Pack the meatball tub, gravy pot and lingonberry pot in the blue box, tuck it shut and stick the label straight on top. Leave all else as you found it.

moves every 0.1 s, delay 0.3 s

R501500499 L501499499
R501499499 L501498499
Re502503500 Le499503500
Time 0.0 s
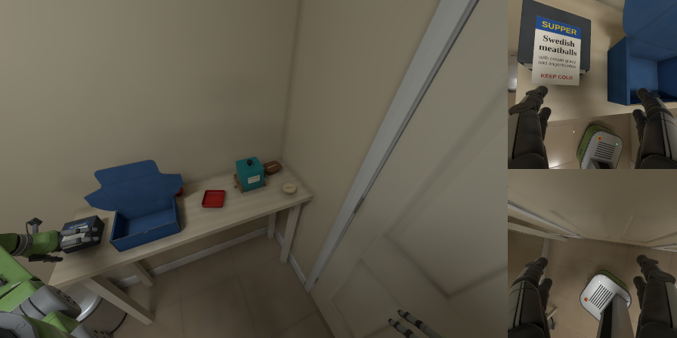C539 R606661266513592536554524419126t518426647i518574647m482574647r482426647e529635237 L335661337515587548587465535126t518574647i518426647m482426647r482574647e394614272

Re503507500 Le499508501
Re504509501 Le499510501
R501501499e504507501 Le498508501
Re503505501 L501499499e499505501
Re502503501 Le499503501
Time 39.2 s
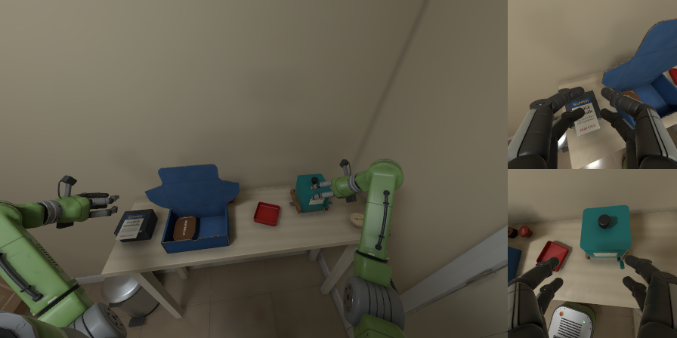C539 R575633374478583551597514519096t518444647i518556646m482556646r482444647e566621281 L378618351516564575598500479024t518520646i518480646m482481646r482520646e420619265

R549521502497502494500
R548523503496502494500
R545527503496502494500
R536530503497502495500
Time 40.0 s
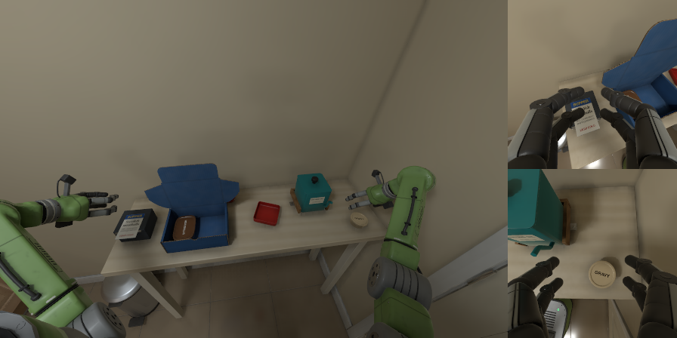C539 R615652376491591541599503515096t518444647i518556646m482556646r482444647e581617288 L378617351516564575598500479024t518520646i518480646m482481646r482520646e420618264

hold
hold
hold
hold
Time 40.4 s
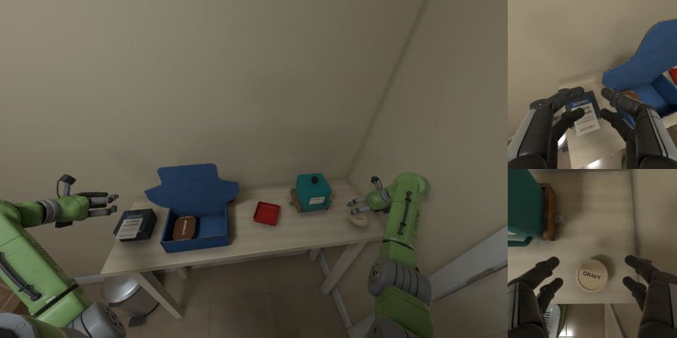C539 R618659377494591540599500514096t518444647i518556646m482556646r482444647e581618289 L378617351516564575598500479024t518520646i518480646m482481646r482520646e420618264

hold
R500500499
hold
hold
hold
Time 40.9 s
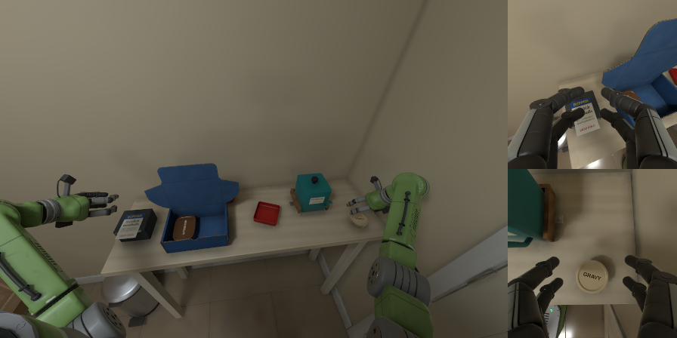C539 R617659377495591540599500514096t518444647i518556646m482556646r482444647e580619289 L378617351516564575598500479024t518520646i518480646m482481646r482520646e420618264

R500504499t500502500i500496500m500496500r500503500
R500509499t500506501i500490501m500491501r500509501
R499516499t500502500i500497500m500497500r500502500
R498522500i500502500m500501500r500498500
R498526500
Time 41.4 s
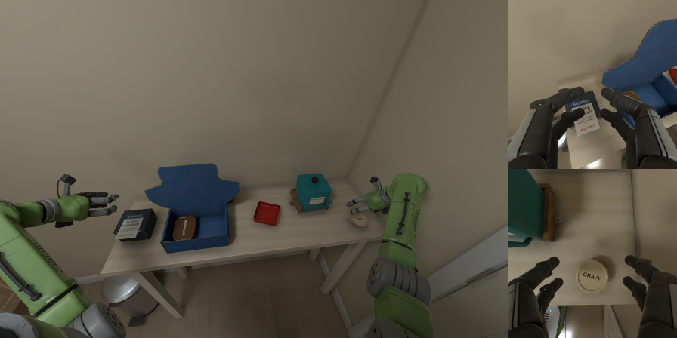C539 R617660377495591540599500514093t518445647i518554646m482554646r482446647e580619288 L378617351516564575598500479024t518520646i518480646m482481646r482520646e420618264

R499524499
R500519498
R500511499m500501500
R500504499
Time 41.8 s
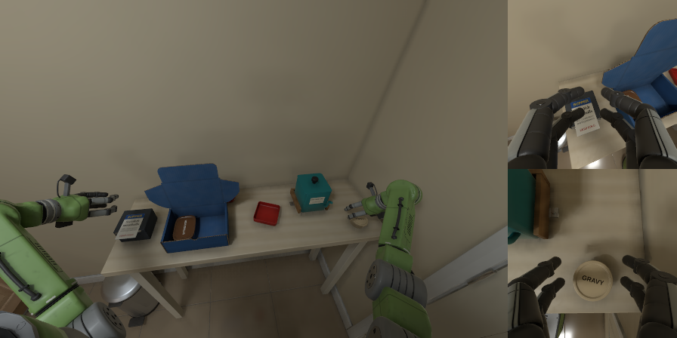C539 R617670378494591540599500514091t518446647i518553647m482553647r482446647e579622288 L378617351516564575598500479024t518520646i518480646m482481646r482520646e420618264

hold
hold
hold
R500500499t500503500i500497500m500497500r500502500
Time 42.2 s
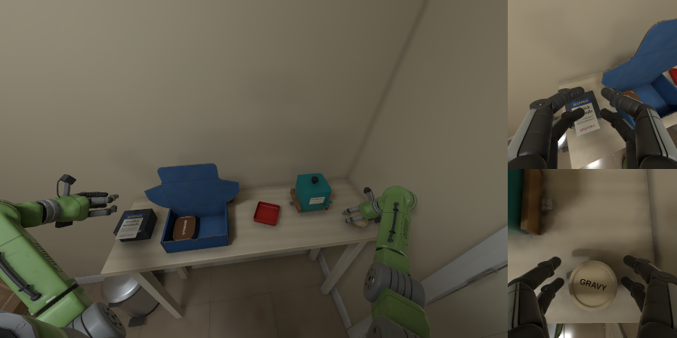C539 R617675378494591540599500514091t518446647i518554647m482554647r482446647e579623287 L378617351516564575598500479024t518520646i518480646m482481646r482520646e420618264

Rt500509500i500491500m500492500r500508500
Rt500512500i500488500m500488500r500511500
Ri500488500m500488500r500511500
Rt500505500i500488500m500488500r500512500
Rt500503500i500495500m500495500r500510500
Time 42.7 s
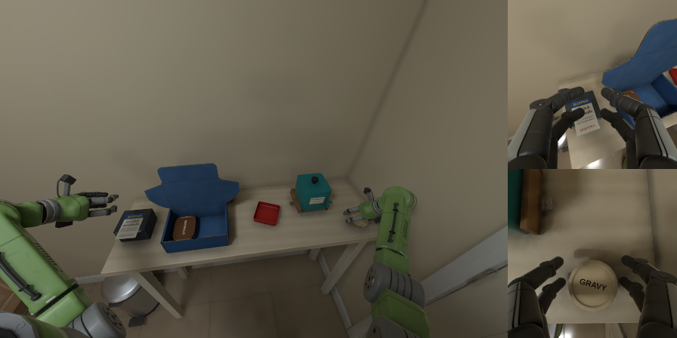C539 R617675378495591540599500514076t518455647i518546647m482547647r482453647e579623287 L378617351516564575598500479024t518520646i518480646m482481646r482520646e420618264

Rt500504500i500495500m500495500r500505500
Rt500504500m500500499r500499500
Rt500505500m500499500
Rt500502499i500497499m500496499r500505499
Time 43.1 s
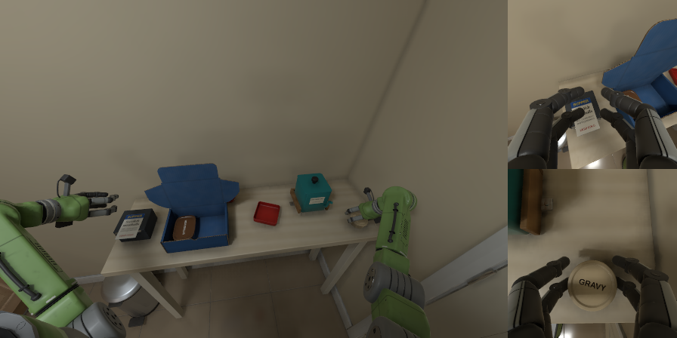C539 R617675378495591540599500514060t518461647i518537647m482539647r482461647e579623287 L378617351516564575598500479024t518520646i518480646m482481646r482520646e420618264

Rt500506499i500489498m500487499r500514498
Rt500512498i500481496m500478496r500523496
Rt500513497i500481495m500476495r500525494
Rt500496501i500509502m500496500r500504500
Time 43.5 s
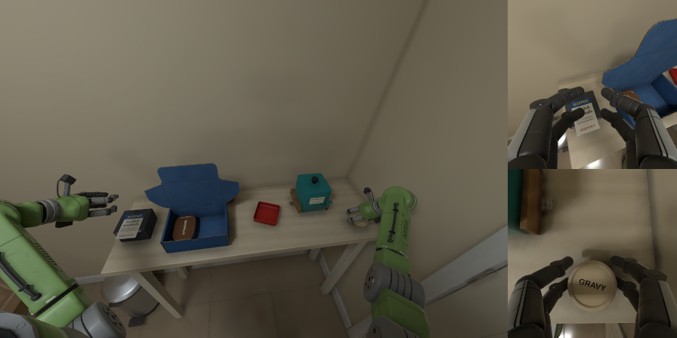C539 R617675378494591540599500514050t518466646i518531646m482538646r482462647e579623287 L378617351516564575598500479024t518520646i518480646m482481646r482520646e420618264

R499498499t500491502i500514502r500505500
R498494498t500490502i500515502m500496500r500506500
R495488496t500497501i500506501m500494500r500508500
R485483490i500499500m500493500r500509499
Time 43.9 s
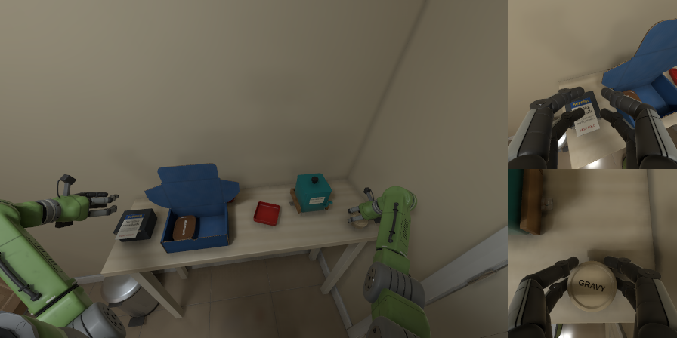C539 R617675378495591540599500514046t518468646i518531646m482538647r482461647e579623287 L378617351516564575598500479024t518520646i518480646m482481646r482520646e420618264

R473481483t500501500r500509499
R463480479m500491499r500510499
R456479478m500490499
R453480479t500501500m500489499r500511499
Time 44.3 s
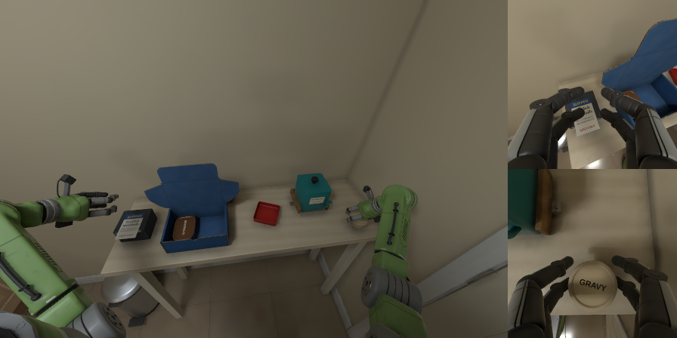C539 R610669374495591540599499514054t518465647i518535647m482539647r482462647e575626283 L378617351516564575598500479024t518520646i518480646m482481646r482520646e419618264

R452481482m500488498r500511498
R451481487m500487498r500512498
R450482491m500486498
R449484495r500513498
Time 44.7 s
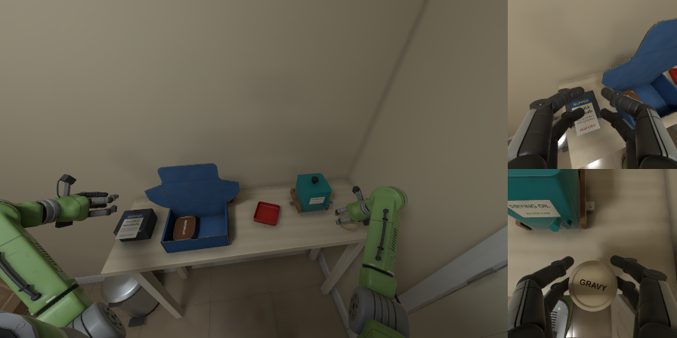C539 R592660366495591541599499513052t518466647i518534647m482539647r482463647e565630274 L378618351516564575598500479024t518520646i518480646m482481646r482520646e420618265

R447485498m500485497r500514498
R446487499
R446490499m500484497r500515497
R446492499m500483497
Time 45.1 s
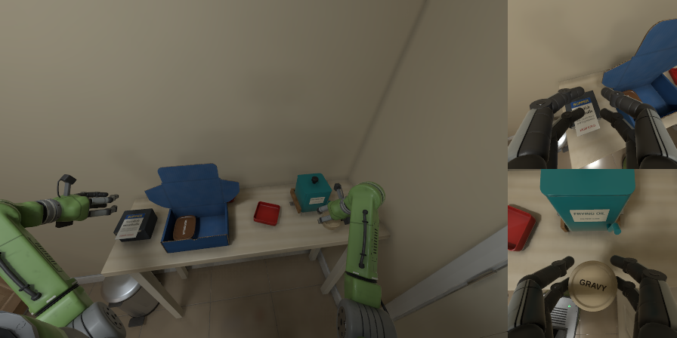C539 R570653363495591541599499513052t518466647i518534647m482538647r482463647e556629270 L378618351516564575598500479024t518520646i518480646m482481646r482520646e420618265

R447493499r500516497
R447494499m500482497r500517497
R447496498
R447496497m500481496r500518496
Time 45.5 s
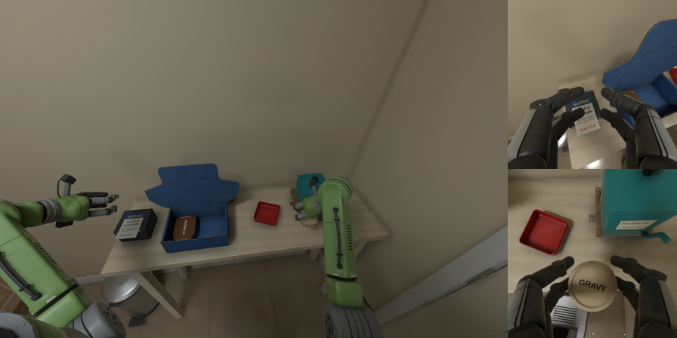C539 R546649363495591540599499513052t518466647i518534647m482538647r482463647e549628270 L378618351516564575598500479024t518520646i518480646m482481646r482520646e420618265

R447497497m500480496r500519496
R447497497
R447497497m500479496r500520496
R447497497
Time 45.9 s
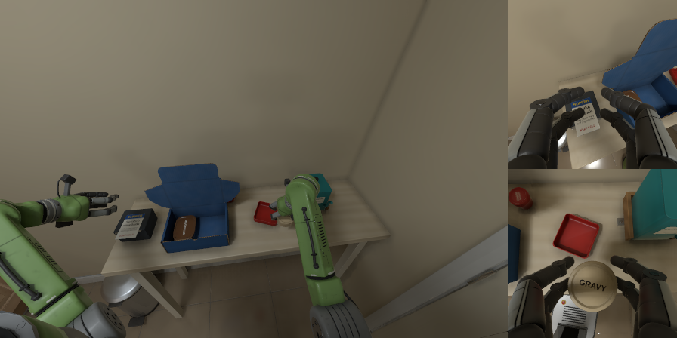C539 R523648363495591540599499513052t518466647i518534647m482537647r482463647e541626270 L378618351516564575598500479024t518520646i518480646m482481646r482520646e420618265

R447498496m500478495r500521496
R447498496m500477495
R447497496r500522495
R447497496m500476495r500523495
